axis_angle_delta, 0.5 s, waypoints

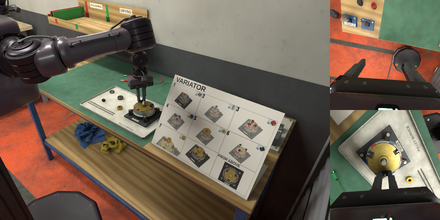R 513 -250 79, -1 0 -100, -80 59 1, 15. L 360 453 280, 0 0 -100, 0 -100 0, 110. Base. Camera -254 -843 661, 71 43 -56, 52 -86 0

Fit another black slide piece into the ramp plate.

right position: 0.0 0.0 0.2; gripper: 3.0
left position: 0.0 0.0 0.0
base: 0.0 0.0 0.0
